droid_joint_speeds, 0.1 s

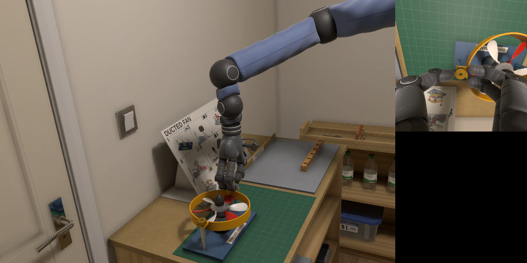R joints 75 37 -93 96 -77 -12 62, 747 -178 110, 0 5 -100, 8 100 5, 27, tips 0 -25 159, 15 24 160, -15 24 160. Torso joints 939. Base. Camera 359 820 705, 42 -84 -35, -91 -41 -10

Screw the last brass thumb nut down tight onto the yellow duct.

[0.10, -0.05, -0.14, -0.09, 0.02, 0.17, -1.82, 0.82, 0.000, 0.000, 0.000, 0.000, 0.000, 0.000, 0.000, 0.000, 0.000, 0.000, 0.000, 0.000, 0.00]
